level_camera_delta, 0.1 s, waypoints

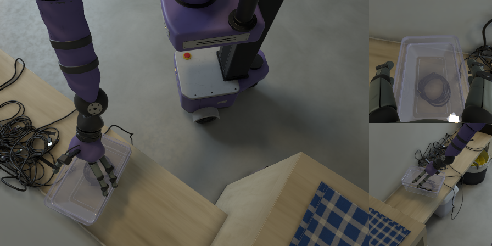R -285 672 77, -27 73 -63, -92 0 39, 126, tips 18 -81 143, 18 81 143, -18 87 139, -18 -87 139. Camera 787, 1 94 35, 100 -1 0

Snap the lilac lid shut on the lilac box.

R499499501500501500500t500500500i500500500m500452513r500549513
